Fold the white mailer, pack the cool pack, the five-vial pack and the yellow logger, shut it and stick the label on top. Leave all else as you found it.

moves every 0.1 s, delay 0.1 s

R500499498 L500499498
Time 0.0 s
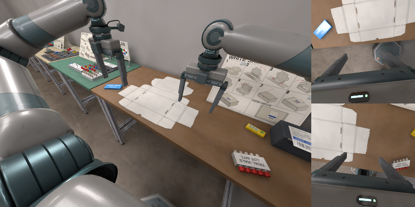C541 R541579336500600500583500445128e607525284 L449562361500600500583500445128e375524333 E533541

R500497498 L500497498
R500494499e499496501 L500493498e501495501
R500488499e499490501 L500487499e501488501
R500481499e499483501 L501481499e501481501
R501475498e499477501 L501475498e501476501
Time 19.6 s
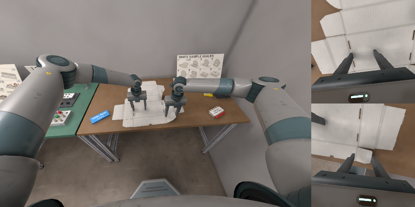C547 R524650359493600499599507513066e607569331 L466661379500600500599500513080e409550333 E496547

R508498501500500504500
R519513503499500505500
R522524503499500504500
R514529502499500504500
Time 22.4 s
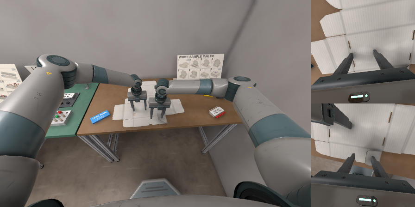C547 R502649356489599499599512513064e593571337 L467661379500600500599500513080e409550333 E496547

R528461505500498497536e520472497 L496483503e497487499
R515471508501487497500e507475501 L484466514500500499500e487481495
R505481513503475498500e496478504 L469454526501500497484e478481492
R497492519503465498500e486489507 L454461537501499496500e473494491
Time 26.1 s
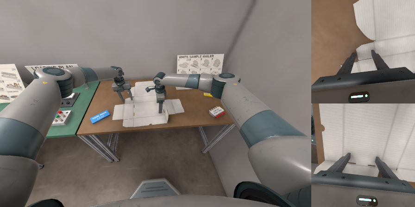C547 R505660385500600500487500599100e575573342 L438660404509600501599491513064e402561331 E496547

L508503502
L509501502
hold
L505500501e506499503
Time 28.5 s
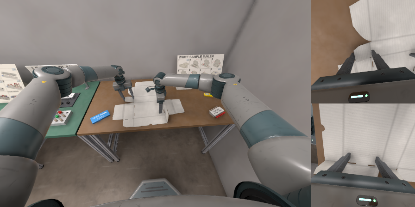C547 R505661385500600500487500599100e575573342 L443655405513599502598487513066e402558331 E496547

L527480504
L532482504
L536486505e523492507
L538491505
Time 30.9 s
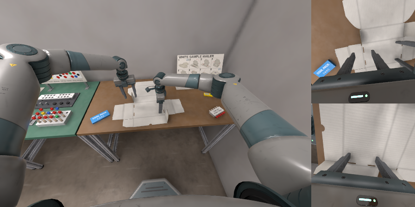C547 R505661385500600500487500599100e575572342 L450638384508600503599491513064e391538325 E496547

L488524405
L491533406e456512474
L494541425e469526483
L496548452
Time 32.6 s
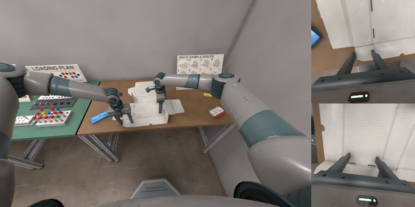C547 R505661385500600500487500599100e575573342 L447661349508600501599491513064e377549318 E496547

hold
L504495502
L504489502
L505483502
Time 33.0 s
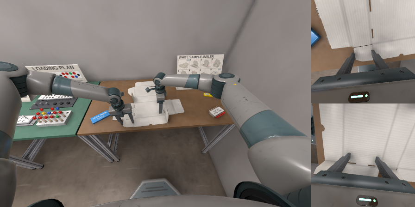C547 R505661385500600500487500599100e575573342 L448660349508600501599492513066e378548319 E496547

L507480502e500486499
L510479502e503486501
L513479503e505486502
L516480503e506489503
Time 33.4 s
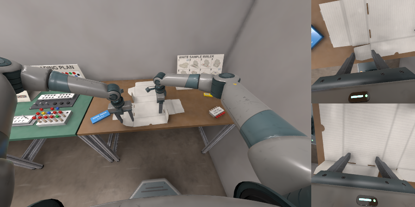C547 R505661385500600500487500599100e575573342 L450653349508600501599492513066e378543319 E496547

L516482503e506491503
L504488502e496495497
L490498500500500497500e484499489
L479513498501500496500
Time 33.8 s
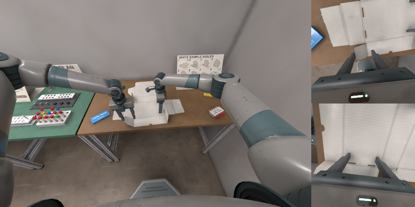C547 R505661385500600500487500599100e574573342 L451648350508600501599492513064e378541318 E496547

L477524497501500496500
L486528498501500496500
L497526500500500497500
L508517502500500498500
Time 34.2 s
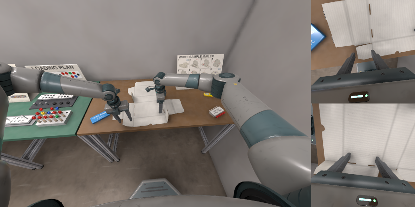C547 R505660385500600500487500599100e575572342 L446656349513599502598487513064e372546315 E496547

L513508503
L515497503
L514489503
L516482503e509488506
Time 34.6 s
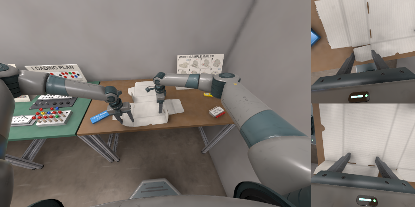C547 R505660385500600500487500599100e575572342 L449656349513599502598487513066e375547317 E496547

L521479503e511487507
L527479504e515486509
L533482505
L535486505
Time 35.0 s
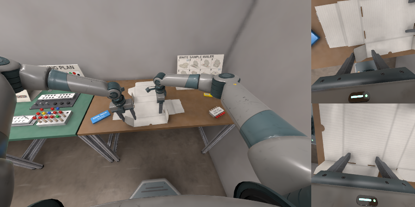C547 R505660385500600500487500599100e575573342 L456649350513599502598487513065e379542320 E496547

L538491506
L540498506
L541507506
L537516505e533513518
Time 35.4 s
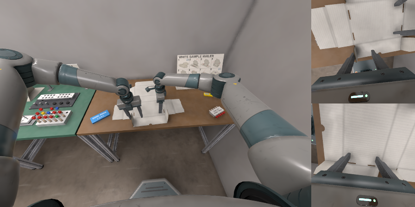C547 R505660385500600500487500599100e575572342 L469648352513599502598487513064e389542325 E496547

L532522505e532514516
L523527504500500500500
L515528503500500501500
L508521502
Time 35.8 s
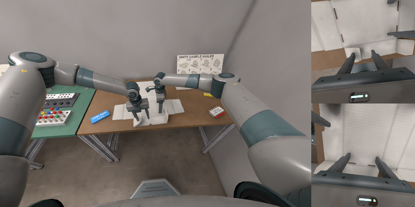C547 R505660385500600500487500599100e574572342 L477656353512599502598487513064e398547330 E496547

L503509501
L494488500
L486471499
L474462497500500501500
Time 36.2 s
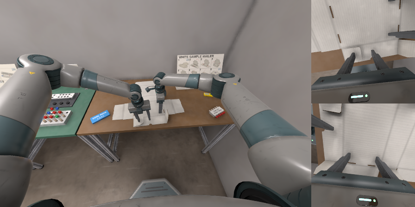C547 R505660385500600500487500599100e574572342 L477654353512599502598488513064e397547329 E496547

L465462496e471471484
L465462496499500502500
L471462497499503503528
L478470497501518504500
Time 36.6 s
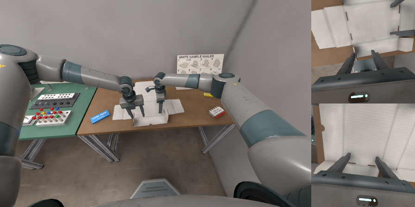C547 R505661385500600500487500599100e575573342 L466642351510599502599490512075e388537324 E496547

L482480497503535504500
L480490497504548505500e489492492
L478496497504554505500e489493492
L481507497504556505500
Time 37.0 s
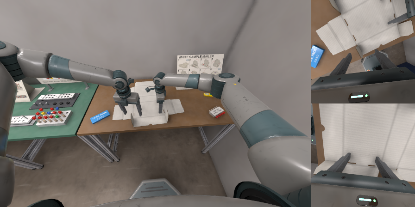C547 R505661385500600500487500599100e575573342 L460636350506600503594495467092e384533321 E496547

L488517499504556505500
L495525500503556506500
L499528501503555506500e511512509
L500530501502554506500e513513510
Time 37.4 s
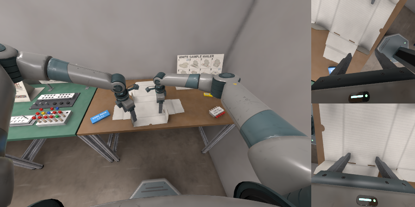C547 R505661385500600500487500599100e575573342 L457642350502600504556502417092e384536322 E496547

L500529501502550505500e513512509
L500528500501535504500e511514508
L500526501e508514506
L500523501
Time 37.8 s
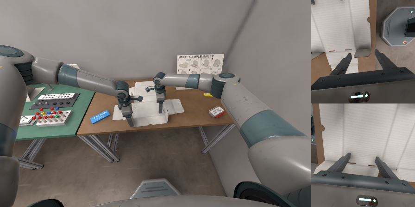C547 R505661385500600500487500599100e575573342 L457652350500600505514505401092e388540324 E496547

L500519501500502500500
L500513500
L500506501
hold
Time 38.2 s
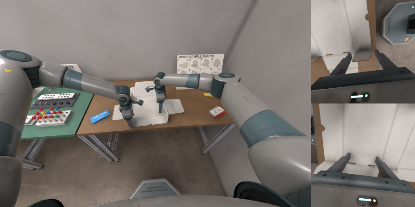C547 R505660385500600500487500599100e575572342 L457656349500600505512505401092e388544325 E496547

hold
L499495506
L499490510
L499485512
L499485510
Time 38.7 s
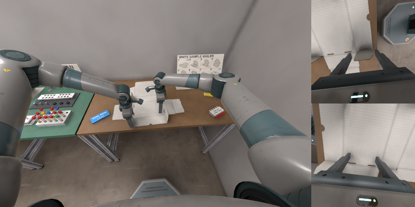C547 R505660385500600500487500599100e575572342 L456654352500600505512505401092e388542325 E496547

L499485508
L498486508
L499486509
L499485511
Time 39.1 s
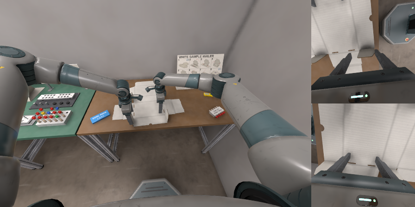C547 R505660385500600500487500599100e575572342 L456649354500600505512505401093e388539324 E496547

L499484514
L498484516
L497485520e502492500
L496486524e504492501
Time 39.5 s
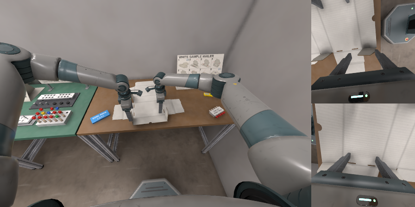C547 R505660385500600500487500599100e575572342 L455644358500600505512505401093e388537324 E496547

L496488529
L496491532
L496496535
L495501536
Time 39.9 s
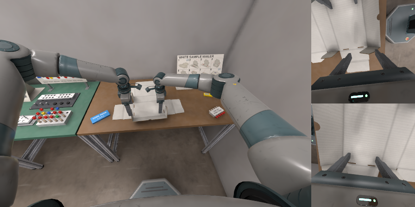C547 R505661386500600500487500599100e574573342 L454640367500600504512504401093e389536325 E496547

L495506536
L496509531
L503500515e509499504
L513489494502499501477
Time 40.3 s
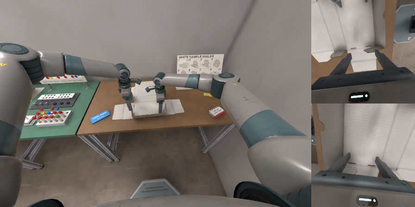C547 R505661385500600500487500599100e575573342 L453641376500600504512503401093e392539326 E496547

L525483470
L534485451
L538498440e510486502
L540512439e518495507
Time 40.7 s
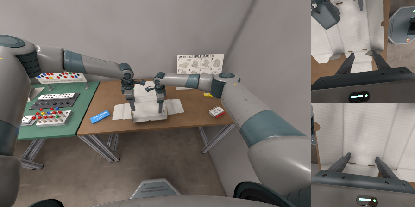C547 R505661385500600500487500599100e575573342 L463636364499600506513506401070e394532326 E496547

L540533453e528513514
L538549470e535529518
L532554486e532538517
L524548498e527535513
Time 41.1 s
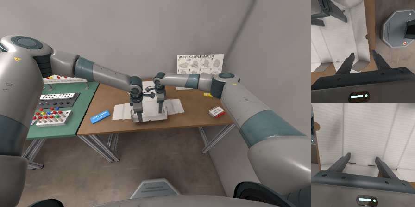C547 R505661385500600500487500599100e574573342 L475649351499600506513506401070e404539331 E496547

L513531509e518525508
L504515519e507513503
L499497522e500500500
L497485521e499492499
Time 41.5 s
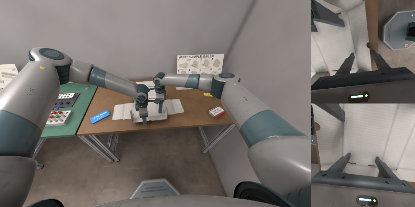C547 R505660385500600500487500599100e575572342 L478656355499600505513505401070e409544333 E496547

L497478521
L497478524
L497480526
L497483527500500499500
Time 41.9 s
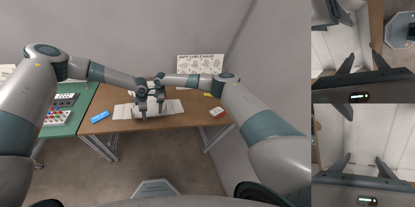C547 R505661385500600500487500599100e574573342 L478649361499600505513505401070e408541333 E496547

L497490521496500499500
L498497512491500498476
L500501502
L501503493495500499464
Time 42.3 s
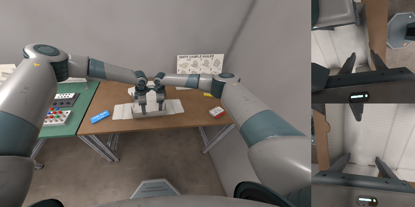C547 R505661385500600500487500599100e574573342 L477647366501600498513498401047e408543333 E496547

L501504488
L501504488500500500484e500499500
L501504490e501497500
L500503496500500500492e501498500
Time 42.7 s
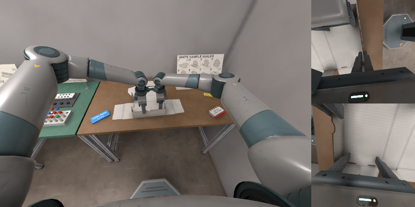C547 R505661385500600500488500599100e574573342 L478648362501600497513496401008e408543333 E496547

hold
hold
L500506500
L500511500
L500515500
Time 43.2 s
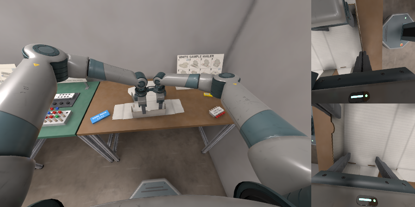C547 R505661385500600500488500599100e575573342 L478648362501600497513497401002e408542333 E496547

L500518499
L500519499
hold
hold
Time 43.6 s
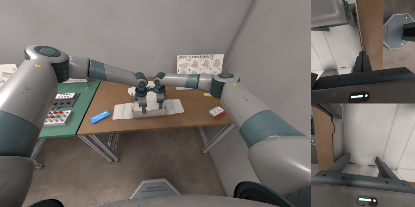C547 R505661386500600500488500599100e574573343 L478648363501600498513498401003e408543334 E496547

hold
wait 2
R502503498499501500500
R502485501499502500500
R503461510498503500500
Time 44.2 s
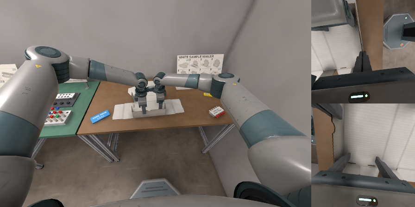C547 R505660386500600500488500599100e575572342 L478649363501600497513497401002e408543333 E496547

R502439523498504500513
R499436541e476465508
R496450554498503500500e456474508
R502476559498504500500e449488506
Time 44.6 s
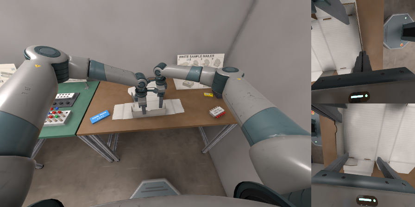C547 R505643393500600498491502600113e570562344 L478649362501600497513497401002e408543332 E496547

R510500554498504500500 L499512498
R514523537499504499500
R511536520500504499500
R506533503
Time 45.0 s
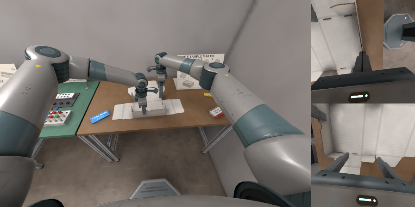C548 R508643409500600495496505600113e556565344 L478649361501600497513497401002e409543332 E496547

R504520492
R503503484
R504491480500500500500
R504485477
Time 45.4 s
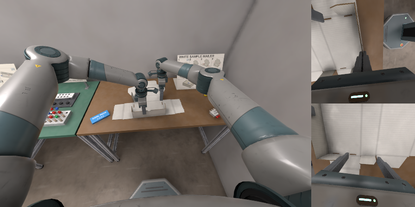C548 R509649407500600496498504600114e561567343 L478649361501600497513497401002e408543332 E496547

R504485473e527488499
R504486470e527490498
R504488467e525491498
R504491465
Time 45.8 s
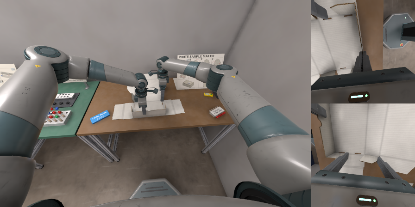C548 R510643400500600497497503600115e572562343 L478649361501600497512497401002e408543332 E496547

R505496464
R505500465
R504504467
R503505476
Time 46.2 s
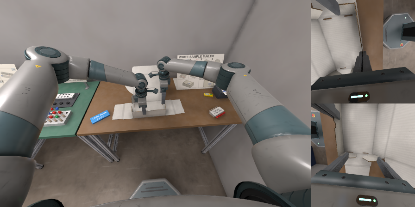C547 R511641390500600498497502600114e580561342 L478649361501600497512497401002e408543332 E496547

R502505485
hold
hold
hold
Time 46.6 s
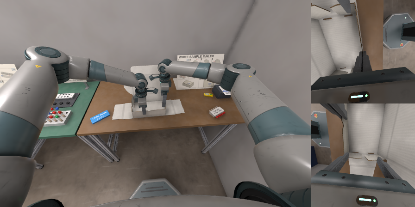C547 R512641385500600497497503600113e582562341 L478649361501600497512497401002e408543332 E496547

hold
R501504490498501500494
R501505483498502500500
R502507481
